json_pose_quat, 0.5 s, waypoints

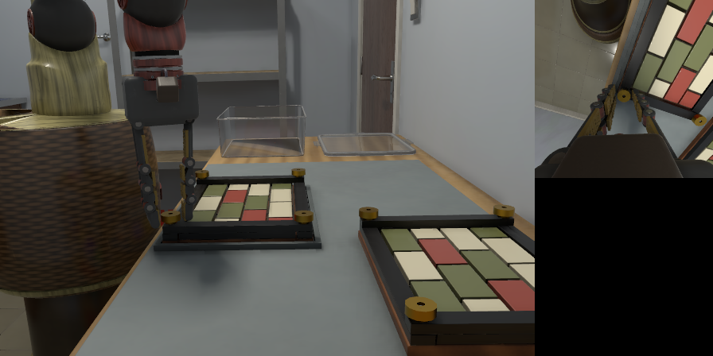R 186 -468 69, 0 -1 -100, 100 8 0, 34. Camera 140 -1132 268, 26 93 -24, 96 -28 -3
{"arm": {"position": [0.186, -0.468, 0.069], "rotation": [0.002, 0.679, 0.734, -0.001], "gripper": 0.034}}

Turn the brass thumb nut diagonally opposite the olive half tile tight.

{"arm": {"rotation": [0.002, 0.670, 0.742, -0.001], "gripper": 0.013}}
